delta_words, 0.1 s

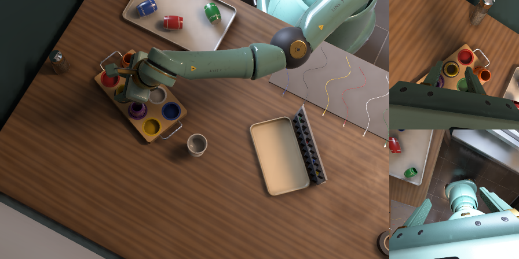R 132 1095 859, 0 100 0, -16 0 99, 110. L -130 1248 433, -49 87 9, 18 0 98, 52. Camera 1324, 4 97 25, 100 -4 0

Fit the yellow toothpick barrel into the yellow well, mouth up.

R right 0 L down 17 near 2
